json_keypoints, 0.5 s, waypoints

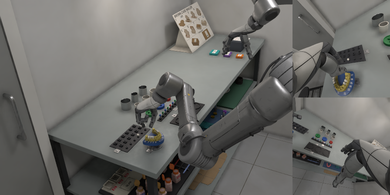R 515 -249 308, 0 0 -100, 100 0 0, 104, tips 9 -10 133, 25 112 135, 7 113 135, -11 113 131. L 694 161 84, 0 1 -100, -81 -59 0, 5, tips 16 -35 134, 17 -67 135, 7 -47 80, -10 -43 71. Base. Camera -137 938 843, 64 -60 -48, -72 -69 -8
{"right": {"points": [515.0, -249.5, 428.0, 453.0, -249.5, 308.1, 576.7, -249.4, 308.0], "thumb": [8.8, -10.0, 133.1], "index": [24.9, 112.2, 134.9], "middle": [6.5, 112.7, 135.3], "ring": [-11.4, 113.1, 131.3]}, "left": {"points": [694.8, 160.2, 203.6, 684.1, 153.6, 83.6, 704.5, 168.6, 83.6], "thumb": [16.0, -35.2, 134.3], "index": [16.7, -66.8, 135.3], "middle": [6.6, -46.6, 80.1], "ring": [-10.5, -43.4, 71.4]}, "base": [0.0, 0.0, 0.000]}

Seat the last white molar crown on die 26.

{"right": {"points": [515.4, -249.1, 427.9, 453.3, -249.2, 308.1, 577.0, -249.2, 307.8]}, "left": {"points": [737.8, 175.5, 185.7, 725.4, 175.0, 65.6, 750.8, 176.1, 65.7], "thumb": [16.3, -35.1, 134.4], "index": [16.4, -66.4, 135.4], "middle": [6.5, -46.7, 79.9], "ring": [-10.5, -43.4, 70.9]}, "base": [0.0, 0.1, 0.000]}
